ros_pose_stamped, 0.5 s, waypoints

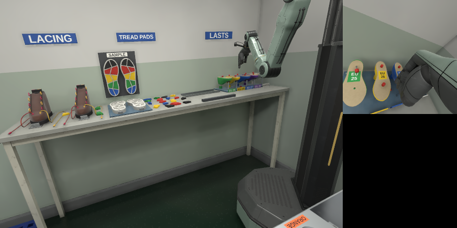R 332 -508 1014, 12 -5 -99, 15 -99 7, 0, tips 27 53 96, 23 57 149, 8 52 90, -13 49 80. Base. Camera 292 1085 1111, 38 -87 -31, -92 -38 -7
pose: {position: {x: 0.3321, y: -0.5077, z: 1.0143}, orientation: {x: 0.995, y: 0.079, z: 0.059, w: 0.028}}
gripper: {position: 0.0000}
thumb: {thumb_x: 0.0273, thumb_y: 0.0527, thumb_z: 0.0965}
index: {index_x: 0.0232, index_y: 0.0574, index_z: 0.1489}
middle: {middle_x: 0.0076, middle_y: 0.0522, middle_z: 0.0897}
ring: {ring_x: -0.0132, ring_y: 0.0486, ring_z: 0.0801}
base: {forward: 0.0000, left: 0.0000, turn_left: 0.000}

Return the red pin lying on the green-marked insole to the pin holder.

pose: {position: {x: 0.3470, y: -0.4894, z: 1.0238}, orientation: {x: 0.999, y: -0.004, z: 0.044, w: 0.002}}
thumb: {thumb_x: 0.0272, thumb_y: 0.0533, thumb_z: 0.0969}
index: {index_x: 0.0225, index_y: 0.0574, index_z: 0.1489}
middle: {middle_x: 0.0076, middle_y: 0.0520, middle_z: 0.0898}
ring: {ring_x: -0.0132, ring_y: 0.0483, ring_z: 0.0802}
